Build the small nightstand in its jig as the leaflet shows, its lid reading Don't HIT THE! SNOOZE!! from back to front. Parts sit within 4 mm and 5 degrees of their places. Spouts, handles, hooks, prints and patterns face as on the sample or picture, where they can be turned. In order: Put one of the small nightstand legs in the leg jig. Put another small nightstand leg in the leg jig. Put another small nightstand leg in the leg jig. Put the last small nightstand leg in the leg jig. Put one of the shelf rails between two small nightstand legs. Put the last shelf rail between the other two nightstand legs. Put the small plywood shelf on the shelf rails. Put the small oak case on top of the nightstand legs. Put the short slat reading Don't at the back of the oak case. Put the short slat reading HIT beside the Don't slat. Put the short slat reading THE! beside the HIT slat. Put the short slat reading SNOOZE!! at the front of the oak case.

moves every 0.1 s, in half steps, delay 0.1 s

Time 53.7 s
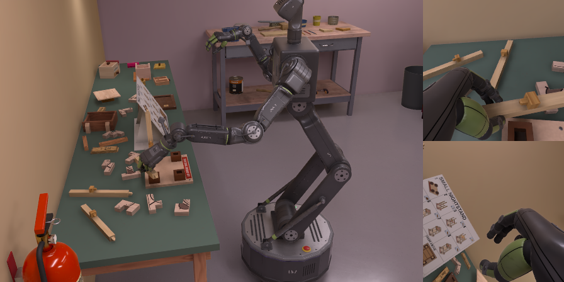C527 R498642816432573501438443447036t515522624i524572625m507572625r490540566l479539560e587680833 L430713620477590538584499555018t515472624i524441626m506437623r490457555l478458551e537678624

hold
L500488504494502496500
L498478508488506492500
L496468514482508490500
L494464516478510486500
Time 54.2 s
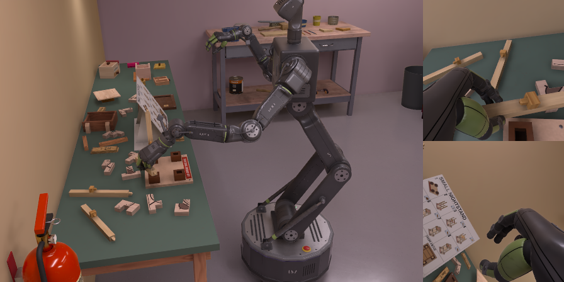C527 R498642816432573501438443447036t515522624i524572625m507572625r490540566l479539560e587680833 L430711621481593532585499552018t515472624i524441626m506437623r490457555l478458551e536677625

L492458518474512485500
L494456520472510485500
L496454522470510485500
L498454522470508487500
L500454520468506489500
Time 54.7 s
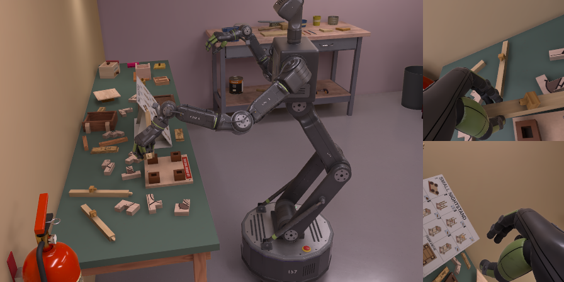C527 R498642816432573501438443447036t515522624i524572625m507572625r490540566l479539560e587680833 L428699626498600505590500544018t515472624i524441626m506437623r490457555l478458551e526667629

L502454522468506489500
L504454522468506489500
L506456522466504489500
L506456522466502491500
L506456520466504491500
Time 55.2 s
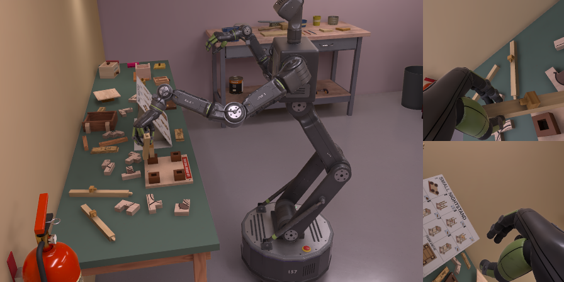C527 R498642816432573501438443447036t515522624i524572625m507572625r490540566l479539560e587680833 L429688630507597476592503539018t515472624i524441626m506437623r490457555l478458551e521662633

L508460518468504491500
L508464514466504491500
L508468512466506489500
L508472510468506489500
L508476506468506489500
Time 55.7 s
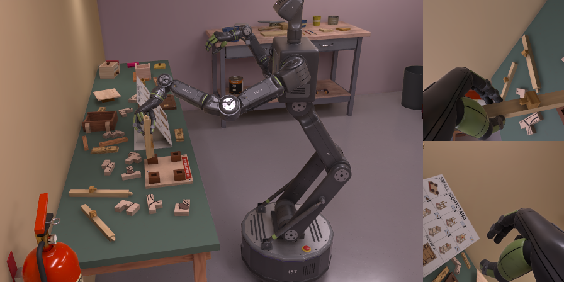C527 R498642816432573501438443447036t515522624i524572625m507572625r490540566l479539560e587680833 L431678633514583446594506533018t515472624i524441626m506437623r490457555l478458551e517657639

L508480502468508487500
L508484500470510487500
L508490496470510487500
L508498494470510487500
L508510494470510487500
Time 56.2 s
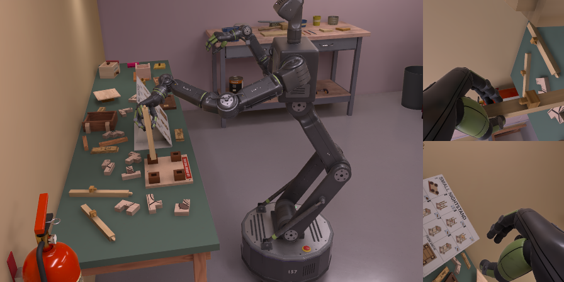C527 R498642816432573501438443447036t515522624i524572625m507572625r490540566l479539560e587680833 L432673633517561423597503523018t515472624i524441626m506437623r490457555l478458551e515655641

L508534496476508490500
L506554496486504494500
L504558496494502496500e506518506
L502546498
L504526498
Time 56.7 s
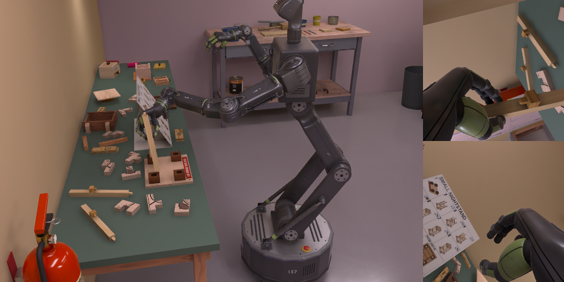C527 R498642816432573501438443447036t515522624i524572625m507572625r490540566l479539560e587680833 L433685632516547413598500518018t515472624i524441626m506437623r490457555l478458551e517660642

hold
hold
Li498513495m500501500
L502498498
hold
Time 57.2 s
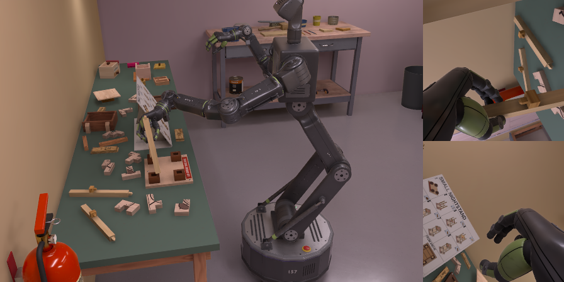C527 R498642816432573501438443447036t515522624i524572625m507572625r490540566l479539560e587680833 L433686632516547413598500518018t515472624i524441626m506437623r490457555l478458551e517661642

L502498496
hold
hold
hold
L502502500498500508500
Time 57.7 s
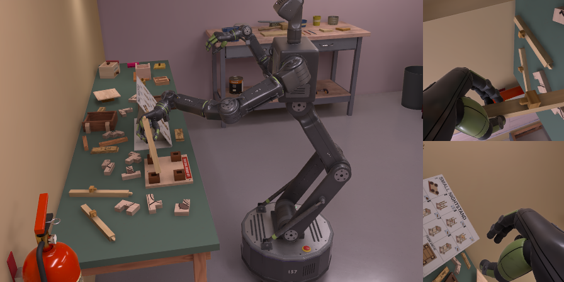C527 R498642816432573501438443447036t515522624i524572625m507572625r490540566l479539560e587680833 L433686632516547413598500518018t515472624i525442626m506437624r490457555l478458551e517661642

L500506504498498516500
L500510504498498518500
L502508504498498516500
L502504502500500510500
hold
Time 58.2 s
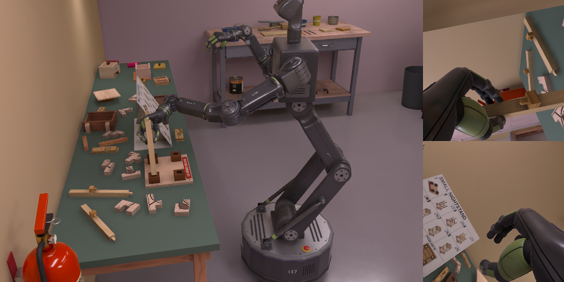C527 R498642816432573501438443447036t515522624i524572625m507572625r490540566l479539560e587680833 L433688633511548413597513519018t515472624i525442626m506437624r490457555l478458551e518663642

Lt504489497
hold
hold
L504500496
L504502496500498500500
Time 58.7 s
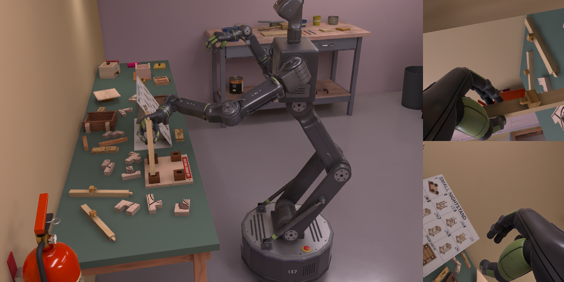C527 R498642816432573501438443447036t515522624i524572625m507572625r490540566l479539560e587680833 L433688633511548413597513519018t516473624i525442626m506437623r490457555l478458551e518663642

L502506498
L502506500
L502508500
L502498498
hold
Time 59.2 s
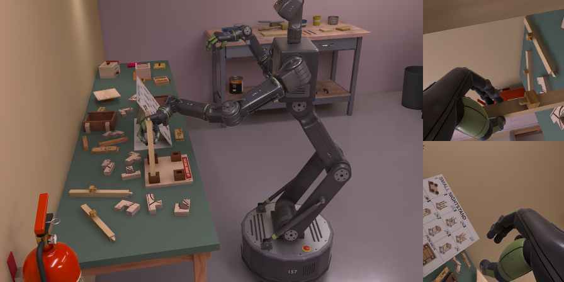C527 R498642816432573501438443447036t515522624i524572625m507572625r490540566l479539560e587680833 L433690633511548413597513520018t515473624i524442626m506438623r490457555l478458551e518664643

hold
hold
hold
hold
L504492500
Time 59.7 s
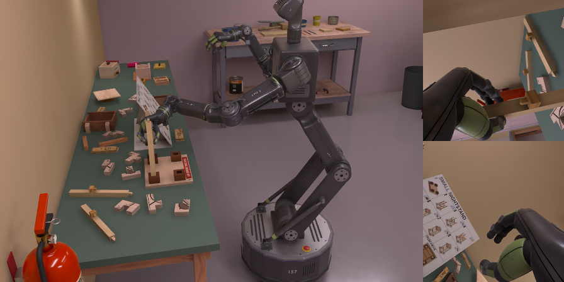C527 R498642816432573501438443447036t515522624i524572625m507572625r490540566l479539560e587680833 L433689633511548413597513520018t515473624i525442626m506438623r490457555l478458551e518664643

L502488500500502500500
hold
hold
hold
L502498498500500498500
L502500498500500496500
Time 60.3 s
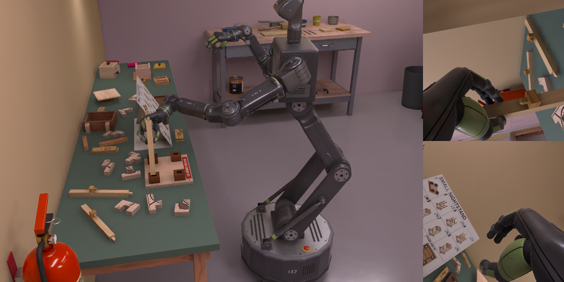C527 R498642816432573501438443447036t515522624i524572625m507572625r490540566l479539560e587680833 L433688633511548413597513519018t516473624i525442626m506438623r490457555l478458551e518663642

L502504498
L502506498
L502508498
L502510498
L502510498
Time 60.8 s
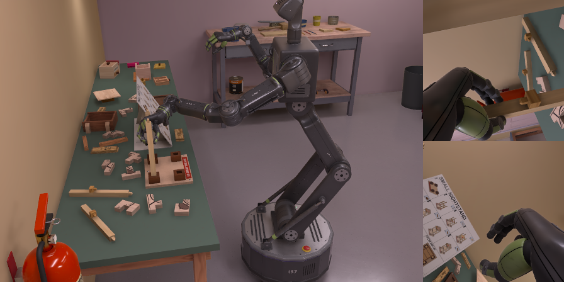C527 R498642816432573501438443447036t515522624i524572625m507572625r490540566l479539560e587680833 L433690633512548413598511519018t516473624i525442626m506438623r490457555l478458551e518664643

L504508498
L504508498
L502508498
L502508498
L502508498
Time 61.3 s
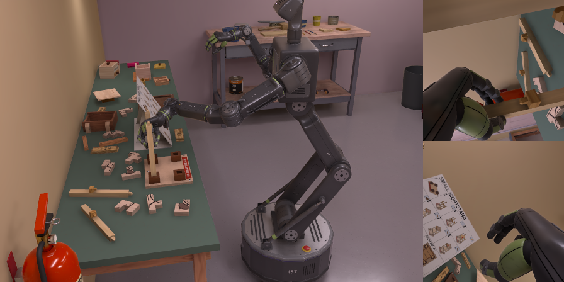C527 R498642816432573501438443447036t515522624i524572625m507572625r490540566l479539560e587680833 L433693633512548413598511519018t516473624i525442626m506438623r490457555l478458551e519665644

L502508498
L502508498
L502508498
L504508498
L504508498
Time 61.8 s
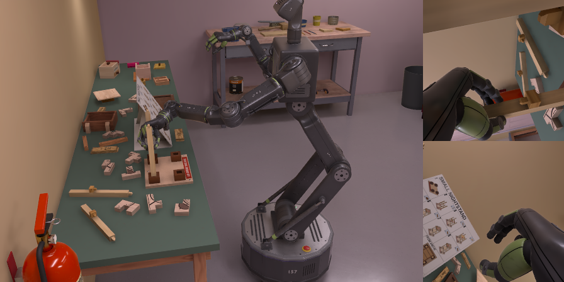C527 R498642816432573501438443447036t515522624i524572625m507572625r490540566l479539560e587680833 L433696633512547413598511519018t516473624i525442626m506438623r490457555l478458551e519666645

L502508498
L502510498
L502498498
hold
hold
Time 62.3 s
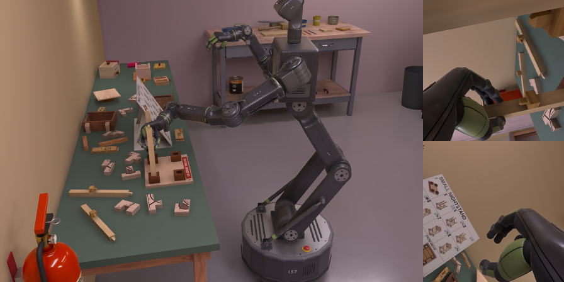C527 R498642816432573501438443447036t515522624i524572625m507572625r490540566l479539560e587680833 L433697633511547413598511519018t516473624i524442626m506438623r490457555l478458551e519666645

hold
L504498498
hold
Lt502492499i498508498
Lt500498500i499502500
Lt500502500i500499500m500498500
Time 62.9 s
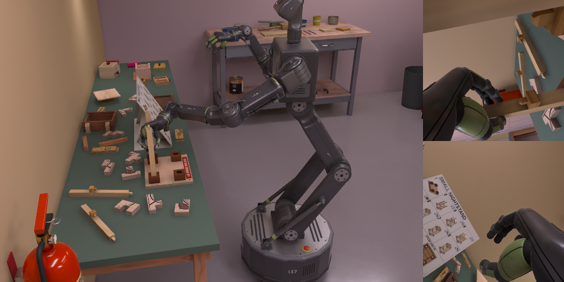C527 R498642816432573501438443447036t515522624i524572625m507572625r490540566l479539560e587680833 L433697633511547413598511519019t515474624i524442626m506438623r490457555l478458551e519666645

Lt500503499i500497499m500496500
Lt501506500i500490500m500493501r500501501l500500501
Lt500507500i500485499m500494501r500502504l500502504
Lt500502500i500489499m500495501l500501503
Li500496500m500497501r500502506l501502505
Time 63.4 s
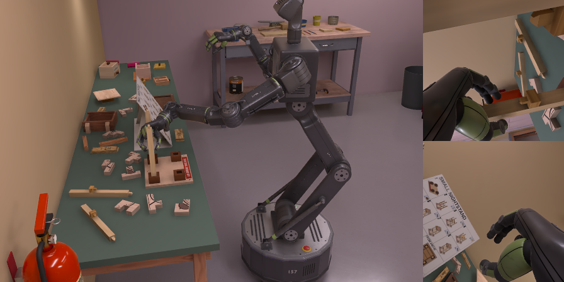C527 R498642816432573501438443447036t515522624i524572625m507572625r490540566l479539560e587680833 L433697633512548413598511519037t515481624i524428625m506430624r490459559l478460554e519666645

Lt500498500r500500504l500500503
Lr500500504l500500503
Li499500500m500499500r500500502l500500502
Lr500500502
Lr500500502l501500501
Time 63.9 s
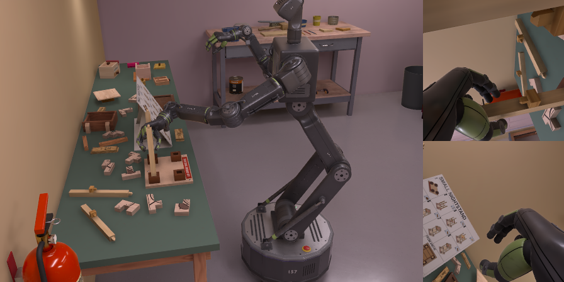C527 R498642816432573501438443447036t515522624i524572625m507572625r490540566l479539560e587680833 L433697633512547413598511519036t515479624i524428626m506428625r490459564l478460558e519666645

Ll501500501
Lr500501501
Ll500501501
hold
hold
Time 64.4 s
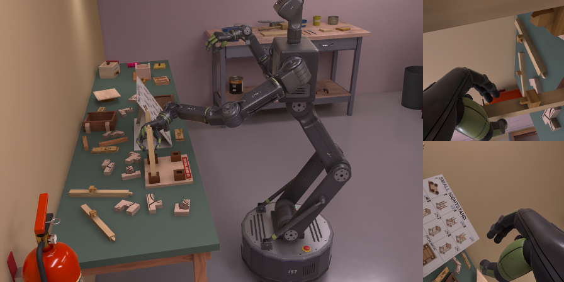C527 R498642816432573501438443447036t515522624i524572625m507572625r490540566l479539560e587680833 L433697633512547413598511519036t515479624i523428626m506428625r490460566l479461560e519666645

hold
hold
hold
hold
hold
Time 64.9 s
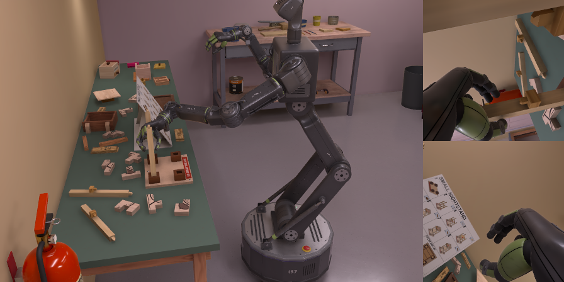C527 R498642816432573501438443447036t515522624i524572625m507572625r490540566l479539560e587680833 L433697633512547413598511519036t515479624i523428626m506428625r490460566l478461560e519666645

hold
hold
hold
hold
hold
hold
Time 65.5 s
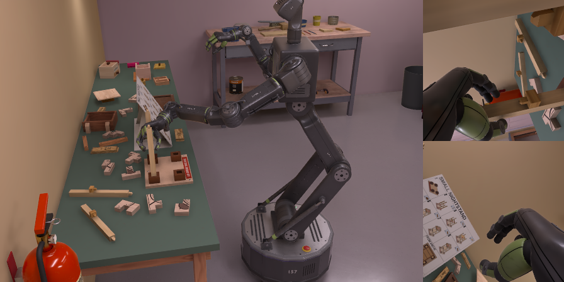C527 R498642816432573501438443447036t515522624i524572625m507572625r490540566l479539560e587680833 L433697633512547413598511519036t515479624i523428626m506428625r490460566l478461560e519666645

hold
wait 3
L500488516
L497476532
L495454538
L495434534
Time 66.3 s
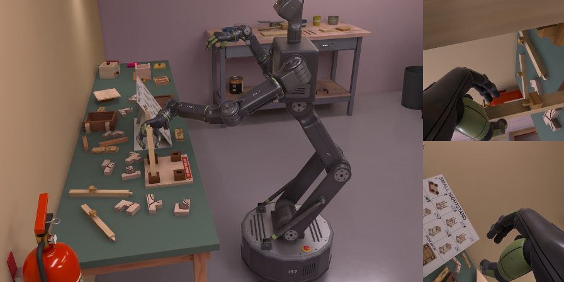C527 R498642816432573501438443447036t515522624i524572625m507572625r490540566l479539560e587680833 L432694638512547413598511519036t515479624i523428626m506428625r490460566l478461560e517664648

L495414528
L496406518504498500500t500503500i500497500m500497500
L490412516514496504500
L484426518526494507500
L482450516530492507500
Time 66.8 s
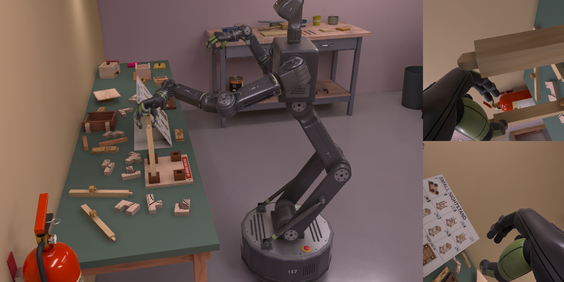C527 R498642816432573501438443447036t515522624i524572625m507572625r490540566l479539560e587680833 L430673644512552415597511521040t515481624i523425626m506425625r490460566l478461560e513656651

L482468512532492507500
L484480508530494507500
L486486508526494507500
L490488506522494506500
L494490504516496504500
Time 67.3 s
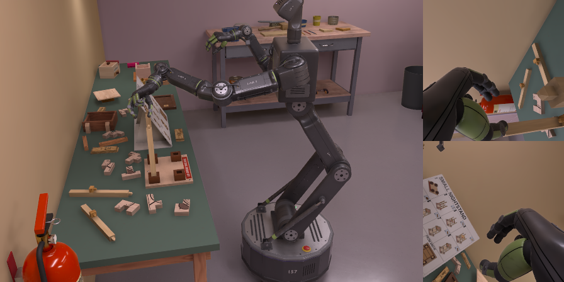C527 R498642816432573501438443447036t515522624i524572625m507572625r490540566l479539560e587680833 L425666649513574434595510530042t515482624i523425626m506425625r490460566l478461560e510646657

L496494502510498504500
L500496498504500502500
hold
L504498496
hold
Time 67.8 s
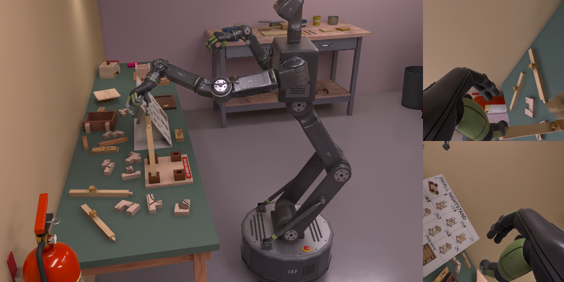C527 R498642816432573501438443447036t515522624i524572625m507572625r490540566l479539560e587680833 L423665650513579440594509533042t515482624i523425626m506425625r490460566l478461560e509644658

B504505500
B510514500
B517524500
B523534500
B528541500
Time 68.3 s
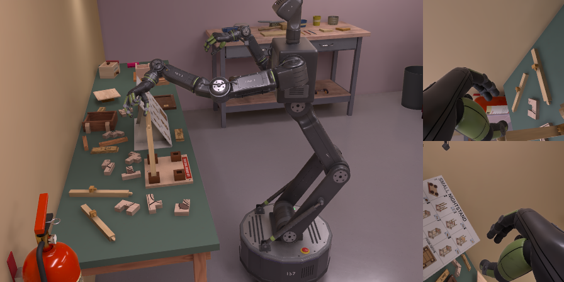C527 R493642810432573501438442447036t515522624i524572625m507572625r490540566l479539560e580680823 L419664644513579440594510533042t515482624i523425626m506425625r490460566l478461560e503644648

B532547500
B534550500
B536552500
B536552500
B534549500
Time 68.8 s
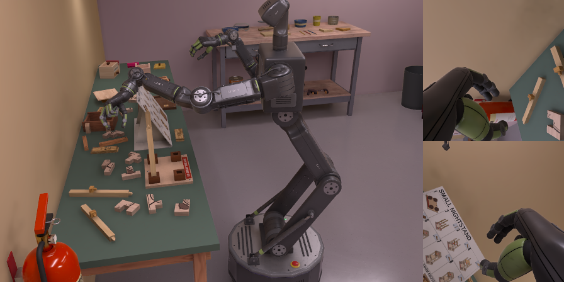C527 R476642785432573501438443447036t515522624i524572625m507572625r490540566l479539560e564680802 L401665619513579440594509533042t515482624i523425626m506425625r490460566l478461560e487644627

B531545500
B528540500
B522533500
B516524500
B510514500
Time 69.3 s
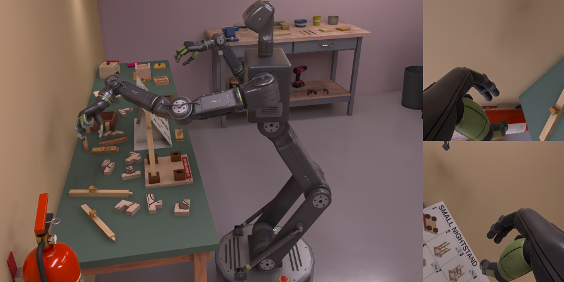C527 R458641760432573502438443447036t515522624i524572625m507572625r490540566l479539560e546680776 L383666594513579441594509533042t515482624i523425626m506425625r490460566l478461560e469644601

hold
hold
hold
hold
hold
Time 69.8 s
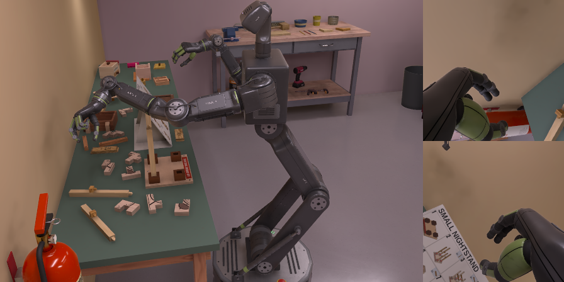C527 R457642759432573501438442447036t515522624i524572625m507572625r490540566l479539560e545680775 L382665593513579440594510533042t515482624i523425626m506425625r490460566l478461560e468644600

hold
hold
hold
hold
hold
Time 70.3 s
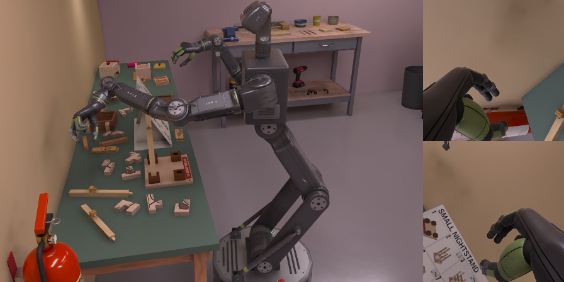C527 R456642758432573501438443447036t515522624i524572625m507572625r490540566l479539560e545680775 L382665592513579440594509533042t515482624i523425626m506425625r490460566l478461560e468644600

L504502488508498502500
L503506474516498506500
L503510462522496508500
L505514458526494507500
L505514454530494509500
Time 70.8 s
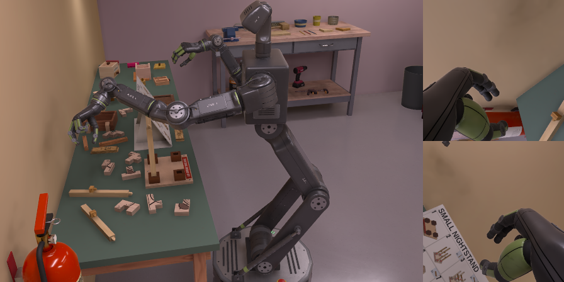C527 R457642758432573501438443447036t515522624i524572625m507572625r490540566l479539560e545680775 L382667588511587451593509536042t515482624i523425626m506425625r490460566l478461560e469647593

L507514450534494511500
L507516448534494513500
L507520448534494513500
L509526448534494513500
L513530450532492513500
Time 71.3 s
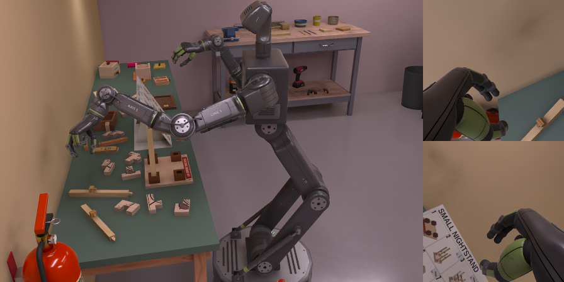C527 R457642759432573501438443447036t515522624i524572625m507572625r490540566l479539560e545680775 L383673575503598481590506544042t515482624i523425626m506425625r490460566l478461560e474654580

L517538450532492513500
L521544452532492513500
L527554453532490515500
L531564453530488517500
L535572453528488517500
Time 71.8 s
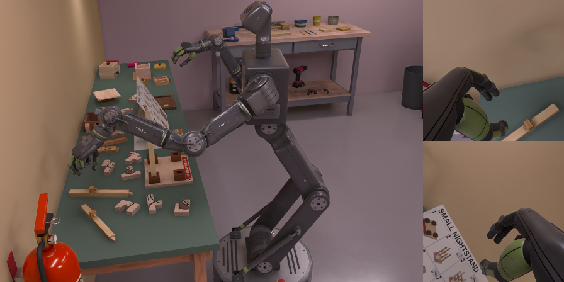C527 R457642759432573501438443447036t515522624i524572625m507572625r490540566l479539560e545680775 L386684565492599509585503552042t515482624i523425626m506425625r490460566l478461560e483665572

L535576457528488517500
L533584459528488517500
L529590465526488517500
L520590478518492512500
L510584492510496506500
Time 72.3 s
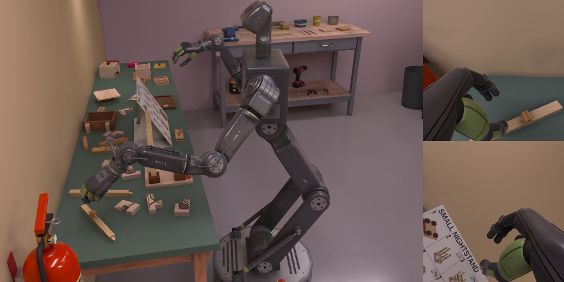C527 R457642758432573501438443447036t515522624i524572625m507572625r490540566l479539560e545680775 L395709553472590534578500563042t515482624i523425626m506425625r490460566l478461560e502683566

L500566502504498504500
L498550506
L498524504
L502508500
L502498500
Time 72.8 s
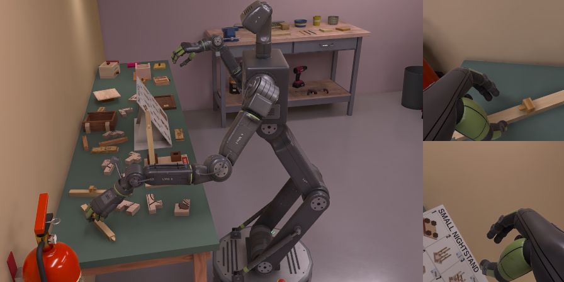C527 R456642758432573501438443447036t515522624i524572625m507572625r490540566l479539560e545680775 L395723554470588536577500564042t515482624i523425626m506425625r490460566l478461560e503686569

hold
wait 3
L500496502
hold
hold
hold
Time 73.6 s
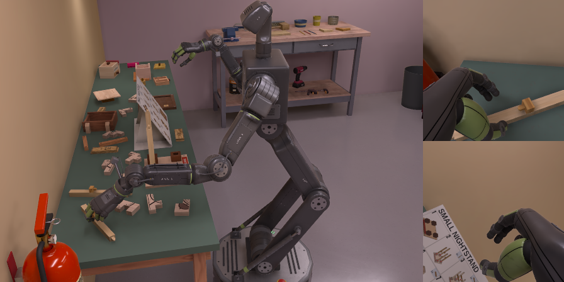C527 R457642758432573501438443447036t515522624i524572625m507572625r490540566l479539560e545680775 L395723554470588536577500564042t515482624i523425626m506425625r490460566l478461560e502686569

L500514502500500498500
L498532504498502496500
L498542504
L500540502t500499500i500501500
L502532500500500498500t500495500i500503500m500502500l500500499
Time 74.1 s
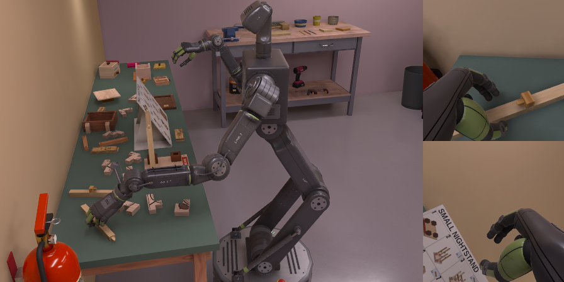C527 R456642758432573501438443447036t515522624i524572625m507572625r490540566l479539560e545680775 L394731555472589535577499563042t515482624i523425626m506425625r490460566l478461560e501686571

L502522500t500497500m500503500l501500500
L502510500t500495500i500503500
Lt500501500i500501500m500499500
Lt500501500m500501500
Lt500497500i500506500m500505500
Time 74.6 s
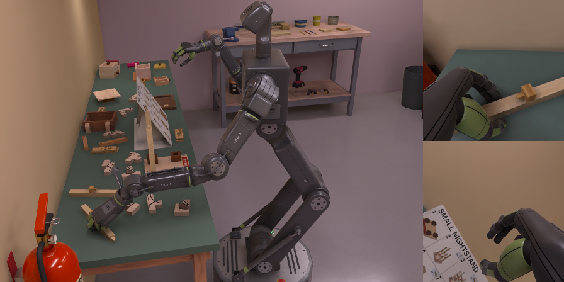C527 R457642758432573501438443447036t515522624i524572625m507572625r490540566l479539560e545680775 L394735555473589536577499563035t515478624i523428626m506426625r490460566l479461559e500686571

Lm500505500
Lt500496500i500506500m500505500
Lt500496500i500506500m500505500
Li500506500m500505500
Lt500496500i500506500m500505500
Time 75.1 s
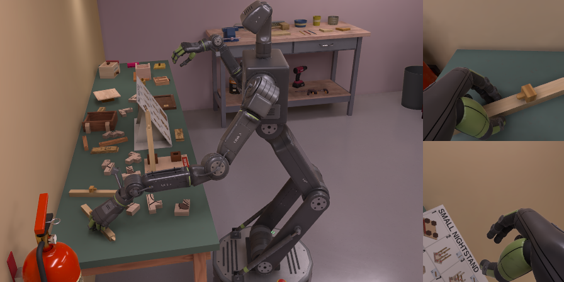C527 R457642758432573501438443447036t515522624i524572625m507572625r490540566l479539560e545680775 L394735555473589535577499563021t516473624i523437626m506435625r490460566l479461559e500686571

Lt499501500i500501499m500505500
Lm500505500
Lt500498499i500503499m500500499
Lt501490498i500506499m500501499r500500499l500500499
Lt501485496i499508498m500503498r500500497l500500498
Lt501484496i499508498m500506498l501500497
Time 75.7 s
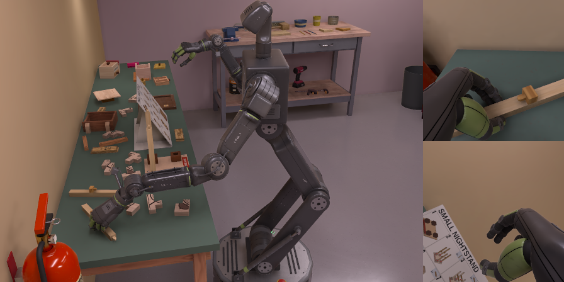C527 R457642758432573501438443447036t515522624i524572625m507572625r490540566l479539560e545680775 L394735555473589535577499563019t515473624i524440625m506438625r490460566l479461559e500686571

Li498509497r500500497
Lr500500497l501500497
Lr500500497
Lt502485496r500500497l500500498
Lr500500497l500500498
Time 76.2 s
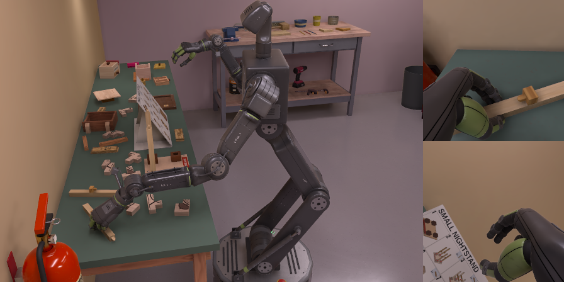C527 R457642758432573501438443447036t515522624i524572625m507572625r490540566l479539560e545680775 L394735555473589535577499563017t515472624i524440625m506439625r491460561l480461555e500686571

L502494498
L502482498
L500466500500500502500r499499498l500499499
L500450502
L500440502
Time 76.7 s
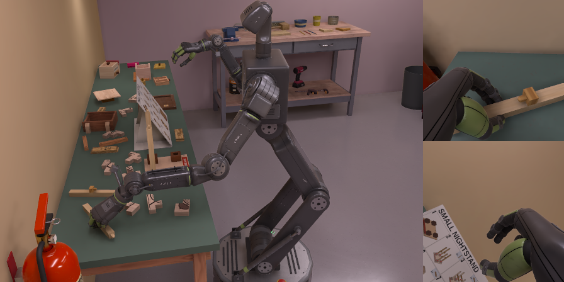C527 R456642758432573501438443447036t515522624i524572625m507572625r490540566l479539560e545680775 L394731555472589535577499563017t515472624i524440625m506439625r490460558l479461553e501686571

L500436500t503485496r500498499l500499499
L500438500e498488484
L502448500
L502460502
L500476500r500499499l500499499
